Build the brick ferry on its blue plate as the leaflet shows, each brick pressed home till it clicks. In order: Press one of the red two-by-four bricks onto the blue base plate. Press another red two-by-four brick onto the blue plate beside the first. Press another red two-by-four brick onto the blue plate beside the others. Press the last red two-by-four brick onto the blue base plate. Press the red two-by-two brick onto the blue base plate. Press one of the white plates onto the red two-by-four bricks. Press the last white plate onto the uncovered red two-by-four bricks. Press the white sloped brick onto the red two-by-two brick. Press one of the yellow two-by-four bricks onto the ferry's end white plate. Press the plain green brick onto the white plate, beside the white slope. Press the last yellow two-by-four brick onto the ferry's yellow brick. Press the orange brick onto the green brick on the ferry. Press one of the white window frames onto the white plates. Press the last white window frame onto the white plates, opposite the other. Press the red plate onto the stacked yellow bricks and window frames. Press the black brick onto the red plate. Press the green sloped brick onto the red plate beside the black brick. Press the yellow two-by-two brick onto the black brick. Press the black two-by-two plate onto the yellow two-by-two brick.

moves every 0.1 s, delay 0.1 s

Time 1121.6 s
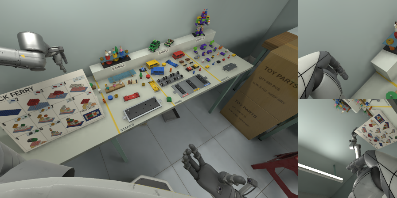C553 R540591267474405517425531558104t509490633i525612635m507613635r489613631e569620156 L379620399500600504529504404037t513486634i516413635m506452580r489456571e363526299

L518494503
L533489506500501500500
L544486507501502500500
L550485508501502500500
L552486507500502501500e517494521
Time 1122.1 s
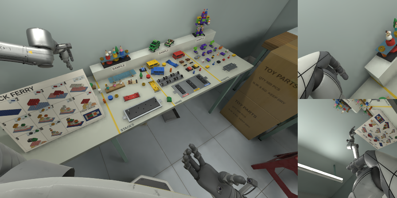C553 R540591267475405518425531558104t509490633i525612635m507613635r489613631e569620155 L394615402500600505527505404037t513486634i516413635m506452580r489456571e367525304

L553486506500503501500e519493522
L553487505500503500500e519494521
L553488503e520495521
L554488502500502500500e522496522
L554489500500503500500e523495521
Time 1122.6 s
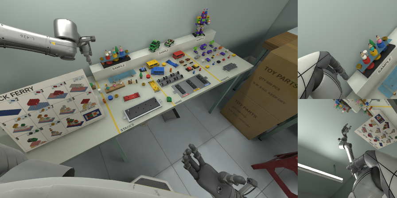C553 R540591266475405518425531558104t509490633i525612635m507613635r489613631e569620155 L423609405500600505523505403037t513486634i516413635m506452580r489456571e378522316

L554490499500503500500e526495522
L554492498500503500500e527497522
L554493497500503500500e528498521
L554494495500502500500e531498521
L554496493500502500500e532499520
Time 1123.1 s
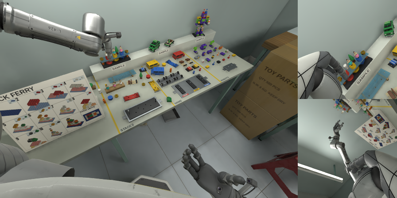C553 R540591266475405518425531558104t509490633i525612635m507613635r489613631e569620155 L449605405500600505518505402037t513486634i516413635m506452580r489456571e389520325

L554498492500503500500e533500519
L553500491500503500500e534500518
L553502489499503500500e537502518
L552504487499503500500e536504516
L552507486499503500500e538506515
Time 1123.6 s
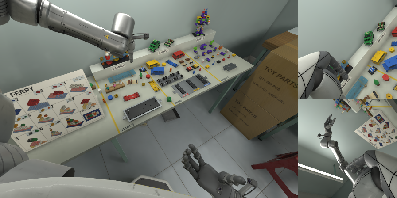C553 R540591266475405518425531558104t509490633i525612635m507613635r489613631e569620155 L481605400500600504513504401037t513486634i516413635m506452580r489456571e412521337

L551510485499503500500e539509514
L549513483500503500500e538510512
L546517482500503499500e536512510
L544521481499503499500e537517509
L541526481499503500500e536522508
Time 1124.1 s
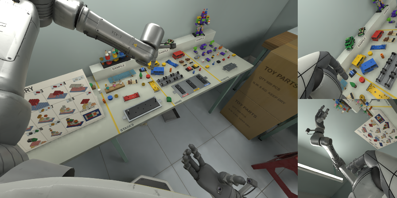C553 R540591266475405518425531558104t509490633i525612635m507613635r489613631e569620155 L508613392500600503508503400037t513486634i516413635m506452580r489456571e433527344

L539531481499503500500e535523506
L535535482499503500500
L529540482499503500500
L523544484e526536501
Re501500500 L517546487500502499500e522536499
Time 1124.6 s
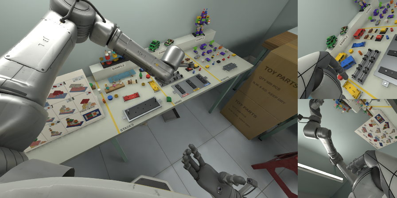C553 R540591266475405518425531558104t509490633i525612635m507613635r489613631e568620155 L527633382499600500502500400037t513486634i516413635m506452580r489456571e450542346

L511546491e517536498
L507544494500501499500e514536497
L503538496e508530496
L500528497
L499515498
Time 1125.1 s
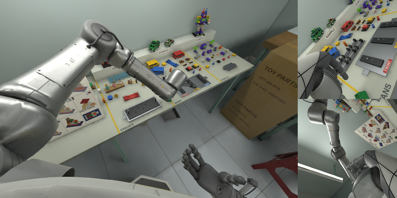C553 R540591266475405518425531558104t509490633i525612635m507613635r489613631e569620155 L532654379499600500500500400037t513486634i516413635m506452580r489456571e457557344

hold
hold
hold
L499499500
L499501500500501500500t500498500i500502500
L498511499t501495500i500505500
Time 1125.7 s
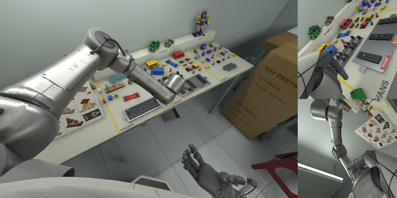C553 R540591266475405517425531558104t509490633i525612635m507613635r489613631e569620155 L532659379500600500501500400037t513486634i516413635m506452580r489456571e457561344

L496521499
L497522500i500505500e502517496
L499519499t500498500i500505500e503513496
L500510499t501498500i500505500e504508498
Lt501497500i500505500
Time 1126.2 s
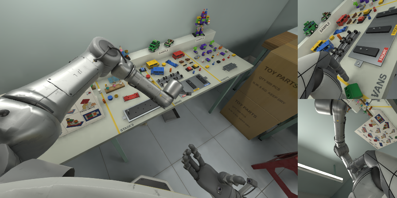C553 R540591266475405518425531558104t509490633i525612635m507613635r489613631e569620155 L532668379500600500500500400029t513481634i516419635m506453580r489456571e458568342

Lt501496500i500505500
Lt501496500i500505500
Lt501496500i500505500
Lt501496500i500505500
Lt501496500i500505500
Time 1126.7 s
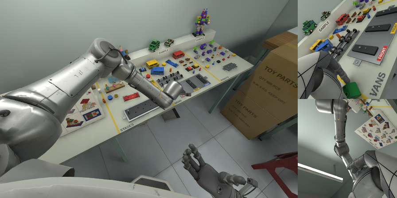C553 R540591266475405517425531558104t509490633i525612635m507613635r489613631e569620155 L532669379500600500500500400021t514476634i517426636m506453580r489456571e458568342

Lt501496500i500505500
Lt500494499i500507498
Lt502480495i503520493m500500497r500500498
Lt503467488i505532486r500500497
Lt504462485i506535484m500500496r500500497
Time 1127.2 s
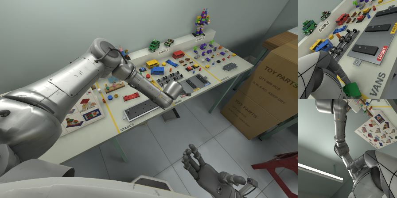C553 R540591266475405517425531558104t509490633i525612635m507613635r489613631e569620155 L532669379500600500500500400015t515473634i517431635m506452579r489456570e458568342

Lt504462485i505535483m500500497r500500497
Lt504463485m500500497r500500497
Lt504463485i505536483m500500497r500500497
Lt504463485m500500497r500500497
L498500499t504463485m500500497r500499497
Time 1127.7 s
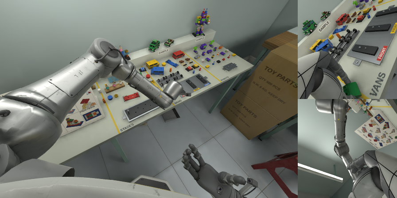C553 R540591266475405517425531558104t509490633i525612635m507613635r489613631e569620155 L532669379500600500500500400014t515471634i518431635m506452573r489456565e458568342

Lt504464485m500500497r500499497
Lt504464485m500500497r500499497
Lt504464485m500500497r500499498
Lt504464485m500499497
Lt504464486r500498499
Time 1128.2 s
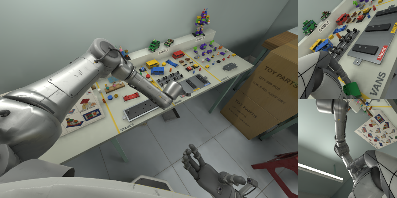C553 R540591266475405517425531558104t509490633i525612635m507613635r489613631e569620155 L531669379500600500500500400014t515471634i518431635m507452569r489455561e458568342

L499493500t504464486
L499483500t504464486
L496470501t504463485
L491459503t504463485e488468507
L483455507501499500500t504463485e482464507
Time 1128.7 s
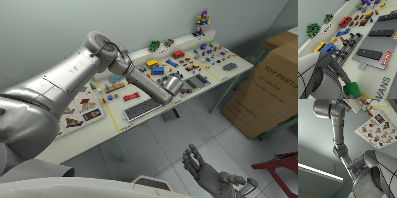C553 R540591266475405517425531558104t509490633i525612635m507613635r489613631e569620155 L530660379500600500500500400014t515472634i518431635m507451568r489453560e456563344

L473457511501498500500t504463485e472464505
L463463514501498500500t504464485e466470504
L457469517501498500500t504463485e461474501
L453476516501498500500t504463485e461480498
Re500500501 L452479516502498500500t504463485e460480496
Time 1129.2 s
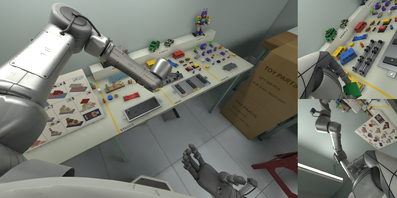C553 R540590266474405517425531558104t509490633i525612635m507613635r489613631e569620155 L510638388500600503503503400014t515471634i518431635m507451568r489453560e435542346

L450483514501498500500t504464485e460484494
L449485514501498500500t504464485e460487492
L448489512501497500500t504464485e459488489
L447490511501497500500t505464486e459491487
L447490510t505464486e460490485
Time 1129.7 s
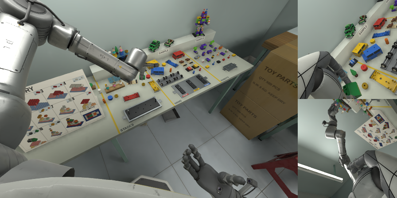C553 R540591266474405517425531558104t509490633i525612635m507613635r489613631e569620155 L482632395500600505508505400014t515471634i518431635m507451568r489453560e412536340

L447491509501498500500t505464486e463491484
L447493508501498501500t505464485e465493483
L447494506501498501500t505464485e465494481
L447495505501498500500t505464485e467494480
L446496504501497500500t505464486
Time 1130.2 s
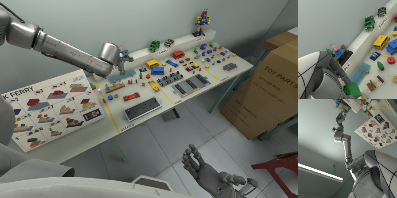C553 R540591266474405518425531558104t509490633i525612635m507613635r489613631e569620155 L453628400500600507511507401014t515471634i518431635m507451568r489453560e392531330

L446496503t505464486
L446496501500498500500t505464486
L446496500500498500500t505464485e474496477
L446497499501498500500t505464485e476496477
L447498498501498500500t505464485e478497477
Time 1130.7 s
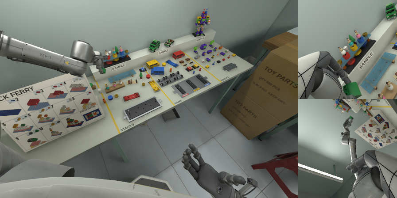C553 R540591266474405518425531558104t509490633i525612635m507613635r489613631e569620155 L423627401500600508515508401014t515471634i518431635m507451568r489453560e376530317

L446499497500498500500t505464486e480499478
L446498496500497500500t505464486e481498477
L447499494t505464485e483498478
L447499492500498501500t505464485
L447499491500498501500t505464485
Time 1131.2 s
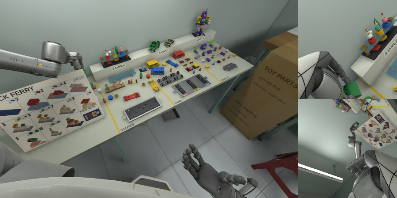C553 R540591267474405517425531558104t509490633i525612635m507613635r489613631e570620155 L396627399500600508519508402014t515471634i518431635m507451568r489453560e368529307

L448500490500498500500t505464486
L448500489500498500500t505464486
L447500488500497500500t505464485
L448501487t505464485e493498487
L449502485499498500500t505464485e494498488
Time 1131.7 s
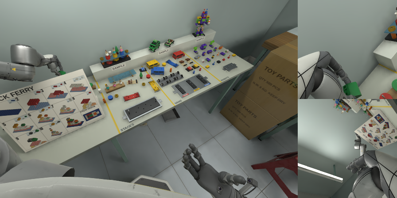C553 R540591267474405518425531558104t509490633i525612635m507613635r489613631e570620156 L367628394499600507523507403014t515471634i518431635m507451568r489453560e360529295

L449501484499498500500t505464485
L449502482499498500500t505464485
L449502481499498501500t505464486
L450502480499498501500t505464486
L451503479499497500500t506464485
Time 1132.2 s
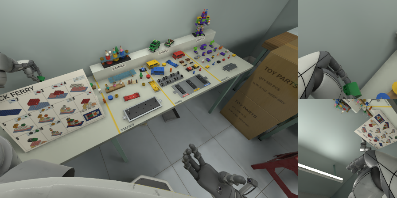C553 R540591267474405518425531558104t509490633i525612635m507613635r489613631e570620156 L335630384499600505526505404014t515471634i518431635m507451568r489453560e357530287

L452504478499497500500t506464485
L452505476499498500500t506464485
L453505474499498500500t506464486
L454507473498498500500t506464486
L457509473498498500500t506464485
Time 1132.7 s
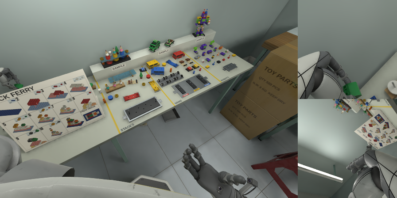C553 R540591267474405518425531558104t509490633i525612635m507613635r489613631e570620156 L311634372500600503530503405014t515471634i518431635m507451568r489453560e355534285

L460511474498498500500t506464485
L469514478499498501500t506464485
L482518485499498501500t506464485
L492515491t506464485
L498507497t506464485
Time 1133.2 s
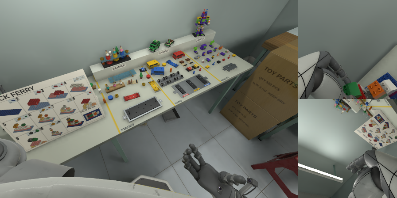C553 R540591267474405518425531558104t509490633i525612635m507613635r489613631e570620156 L295643361500600500533500406014t515471634i518431635m507451568r489453560e355545287

Lt506464486
L501498499t506464486
Lt506464485
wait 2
L503498500
hold
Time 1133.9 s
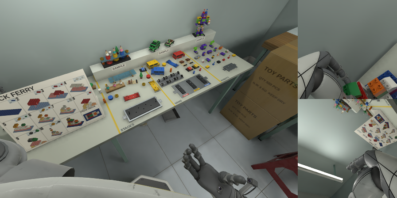C553 R540591267474405518425531558104t509490633i525612635m507613635r489613631e570620156 L294643361500600500533500406014t515471634i518431635m507451568r489453560e355546287

hold
hold
L501503499501498500500
L501508499501496501500
L500511498500497501500
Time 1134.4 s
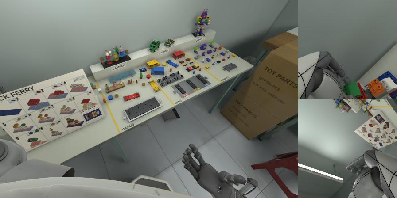C553 R540591267474405517425531558104t509490633i525612635m507613635r489613631e570620156 L295644361500600500535500406014t515471634i518431635m507451568r489453560e354546287

L500511499
L500506499
hold
hold
hold
hold
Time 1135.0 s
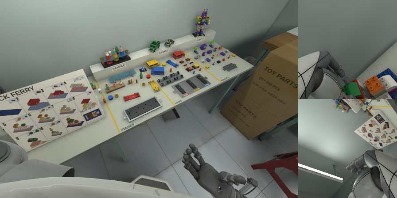C553 R540591267474405518425531558104t509490633i525612635m507613635r489613631e570620156 L294648361499600500537500407014t515471634i518431635m507451568r489453560e355549287

L501499499
L501500498
L501501498
L501502498
L501502499
L501503499
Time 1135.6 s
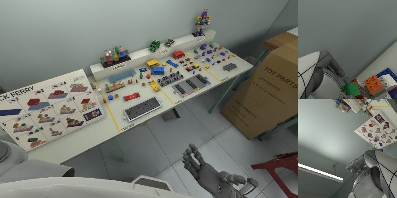C553 R540591267474405518425531558104t509490633i525612635m507613635r489613631e570620156 L294649361499600500537501407014t515471634i518431635m507451568r489453560e355550287

L501506499
L501509499
L502512499
L502512499
Lt504464486
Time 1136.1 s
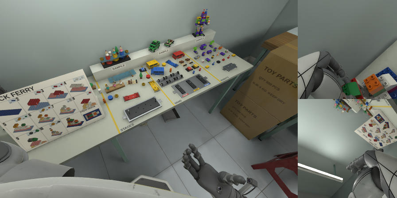C553 R540591267475405517425531559104t509490633i525612635m507613635r489613631e569620156 L293651362499600501537501407014t515471633i518431635m507451568r489453560e354552289

L502512500t504464486
Lt504464486
Lt504464486
L502511500t503472491i504528489
L502505500t501490498i501510497
L503499500t500501500i497500500
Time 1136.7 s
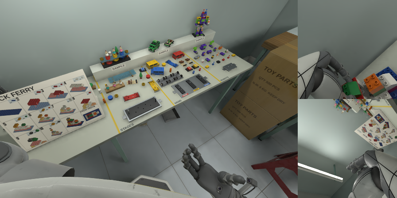C553 R540591267475405517425531559104t509490633i525612635m507613635r489613631e569620156 L294651362499600501537501407014t515472633i530432636m507451568r489453560e354552289

L502497500i489498500
Lt500500499i496499500
Lt500500499i499499500
Lt500501500i499497500
Lt499505500i498493499m500501504r500501503
L501496499t499507501i498491500m500501506r500503506
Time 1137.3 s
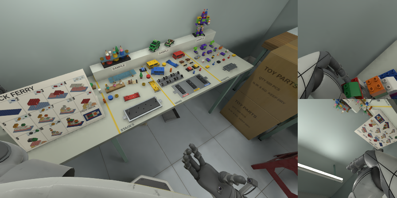C553 R540591267474405518425531558104t509490633i525612635m507613635r489613631e570620156 L295650361499600500537500407019t515475633i519428636m507451568r489453560e355550288

L501491499t499505501m500500506r500503507
L501486498m500500507r500502507
L502480498t500499500m500500506r500501505
L502477499m500501505
L501485499r500500502
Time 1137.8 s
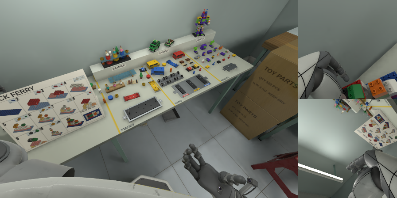C553 R540591267474405518425531558104t509490633i525612635m507613635r489613631e570620156 L295645361499600500537501407029t513481634i517419636m507452577r489457569e354546286

hold
L501499499m500500501
hold
Li499500500
Lt499503501i499495501
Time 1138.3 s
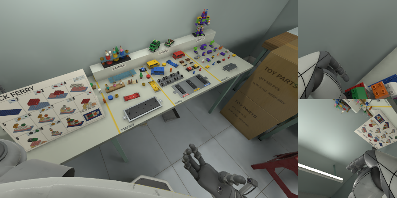C553 R540591267474405518425531558104t509490633i525612635m507613635r489613631e570620156 L295641361499600500537500407028t514480634i517419636m507453580r489457571e354543285

Lt498512502i499485501
Lt496523501i500478500
Lt496525499i500477498
Lt497518497i500483497
hold
Li501497499
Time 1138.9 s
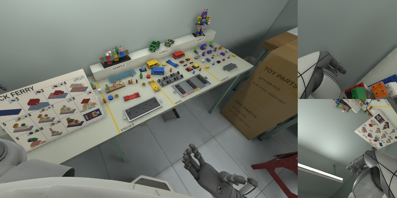C553 R540591267474405518425531558104t509490633i525612635m507613635r489613631e570620156 L295641361499600500537500407069t509506634i516391635m507453580r489457571e354543285

hold
L502497499500499500500t500497501i500502501
L505489499501495501500t501493500i500505501
L510481499501490502500t502490500i500508501
L518475497502485502500t502489500i500509500
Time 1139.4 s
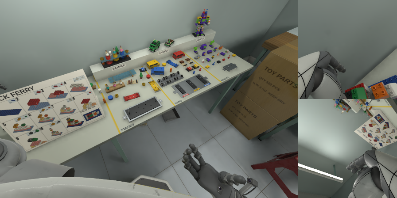C553 R540591267474405518425531558104t509490633i525612635m507613635r489613631e570620155 L296639361498600501542501409065t510504634i516393636m507453580r489457571e354537282

L525473494502481503500t502490500i500506499
L527477491502481503500t502490497
L524484490501484502500t502490493i500505499
L514492493500491501500t503490490i500507496
L505498498500497500500t503490491i500509493
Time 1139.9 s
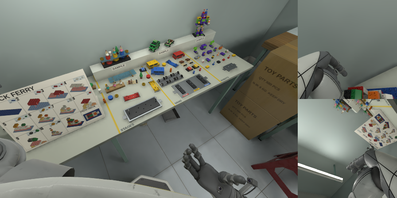C553 R540591267475405517425531559104t509490633i525612635m507613635r489613631e570620156 L307628358493600503567507426043t513487629i516404635m507453580r489457571e352526271

Lt501496495i500510490
L501500499t500498498i500509492
Li500504495
Li500504498
Li500504499 B500498504
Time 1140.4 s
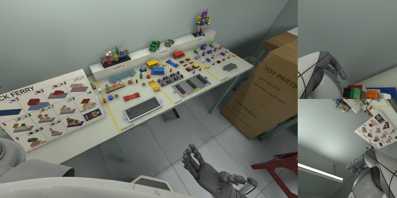C553 R540591267474405517425531558104t509490633i525612635m507613635r489613631e570620156 L308628358493600503568507427030t514481622i517418624m507453580r489457571e352526271

Lt500498500 B499492516
Lt500497500 B498483533
Lt500498500i500502500 B497475548
Lt500495499i501506498m500500498r500500498 B496469559
Lt500499500i500499500m501500500r500499500 B496467564
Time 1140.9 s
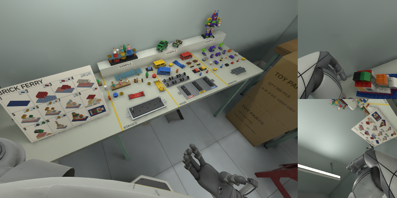C553 R541591266474405518425531558104t509490633i525612635m507613635r489613631e571620155 L309628358493600502568506427025t515479622i517422623m507453580r489457571e353526270

Lt500499500m500500501r500500501 B496467565
Lm500500501r500500501 B496469560
B497474551
B498481538
B499490521
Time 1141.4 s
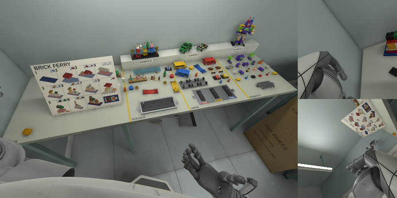C553 R540591267475405517425531559104t509490633i525612635m507613635r489613631e571620157 L307628358493600503568507427024t515477622i517421623m507453580r489456571e352526270

hold
hold
hold
hold
hold
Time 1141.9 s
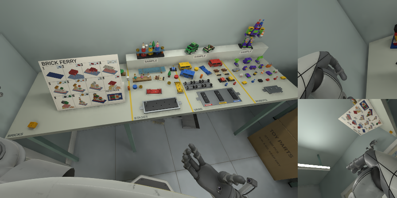C553 R540591267474405518425531558104t509490633i525612635m507613635r489613631e570620155 L308628358493600502568506427024t515477622i517421623m507453580r489456571e352526271

hold
hold
hold
L511498492500492500500
L524497483500483500500
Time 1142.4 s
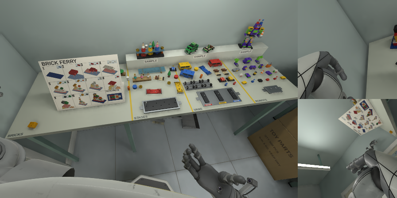C553 R540591267474405518425531558104t509490633i525612635m507613635r489613631e570620156 L308628358493600502569507428024t515477622i517421623m507453580r489456571e352525270

L531500476500477500500
L533507470500474499500
L531517468500473498500
L527526468499475497500
L523534470499478496500
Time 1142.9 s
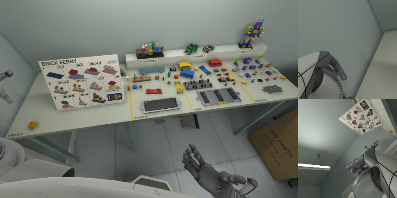C553 R540591267475405517425531558104t509490633i525612635m507613635r489613631e569620156 L322631345494600501592506461024t515477622i517421623m507453580r489456571e352523268

L519538474500480496500
L514540479500484497500
L509538485500489498500
L505532491500493499500
L502525496500496500500
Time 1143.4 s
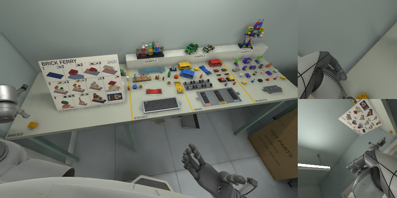C553 R540591267474405518425531558104t509490633i525612635m507613635r489613631e570620156 L331652333500600500600500493024t515477622i517421623m507453580r489456571e352532276

L501513499500498500500
L501503499
hold
hold
hold
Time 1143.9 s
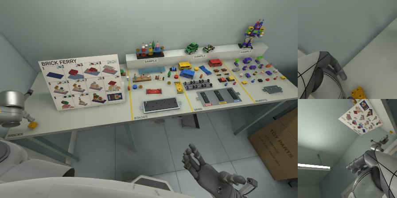C553 R540591267474405518425531558104t509490633i525612635m507613635r489613631e570620156 L332659332500600500600500497024t515477622i517421623m507453580r489456571e352537279

L501508499t500498500i500501500
L500517498499500501500t501495500i501505500e503510512
L500519498
L500516500500500500500t501495500i501505500
L501512499t501495500i500504500
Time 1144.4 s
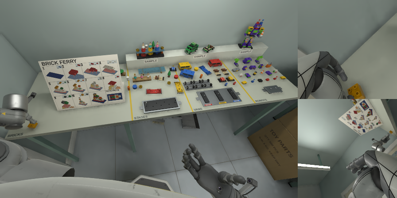C553 R540591267474405518425531558104t509490633i525612635m507613635r489613631e570620156 L331665332500600499600500497019t516474622i518425623m507453580r489456571e353541283

L501507499t501495500i500504500
L501503498t501495500i500504500
L501500499t501495500i501504500
Lt501495500i501504500
Lt501495500i501504500
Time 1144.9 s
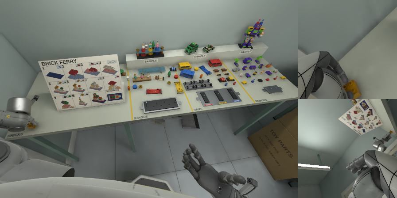C553 R540591267474405518425531558104t509490633i525612635m507613635r489613631e570620156 L331669332500600500600500497008t517466622i518431623m507453580r489456571e353544284

Lt500498499i500502499
Lt500495498i500505498m500500497r500500497
Lt500494497i500506497
Lt501494498i501506498m500500496r500500497
Lt500494499m500500497r500500497
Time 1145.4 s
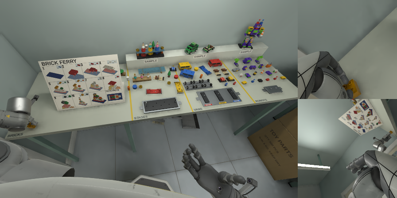C553 R540591267474405518425531558104t509490633i525612635m507613635r489613631e570620156 L331669332500600500600500497005t517464622i518433623m507453578r489456569e353544284

Lt500494499m500500497r500500497
Lm500500497r500500497
L500500499t500495498m500500497r500499497
Lt500497499i500504499m500500497r500499497
Lt500497499i500503499m500499497
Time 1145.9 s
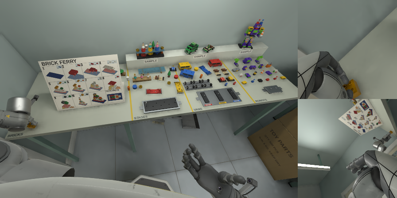C553 R540591267474405517425531558104t509490633i525612635m507613635r489613631e570620156 L331669332500600500600500497005t517464622i519433623m507453573r489456564e353544284

Lt500496499r500499499
Lt500495499i500504499
L501495499t500494498i501505498r500499499
L501485499t500494498m500500499
L501473500t500494498i501506498m500500498r500499498
L501463503t500494498
